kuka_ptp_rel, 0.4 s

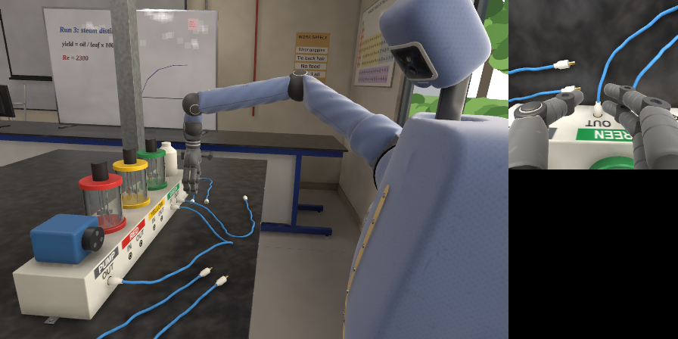R joints 120 45 -127 88 -75 20 24, 844 -441 1002, 2 0 -100, -25 97 0, 31, tips 0 -27 177, 15 26 178, -15 26 178. Torso joints 650. Base. Camera 193 604 1446, 33 -90 -28, -94 -35 4

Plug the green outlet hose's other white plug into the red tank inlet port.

PTP_REL {A1 2.33, A2 9.11, A3 2.11, A4 6.50, A5 -5.12, A6 -3.65, A7 25.18}
GRIP(30.8)
SET_base({forward 0.0, left 0.1, turn_left 0.05})
